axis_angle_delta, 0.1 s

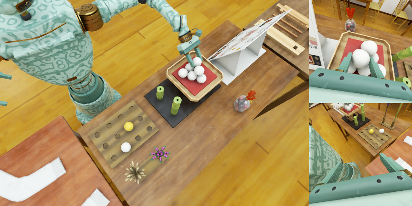R 310 -180 329, 20 71 -68, 97 -25 2, 110. L 440 655 184, 74 19 -64, 26 -97 1, 49. Base. Camera 847 219 945, -35 16 -92, 43 90 0

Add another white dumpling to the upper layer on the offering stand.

right position: 0.0 0.0 0.0
left position: 0.1 0.0 -0.3; rotation: 0.96 -0.04 0.29 0.1; gripper: 4.6
base: 0.0 0.0 0.0
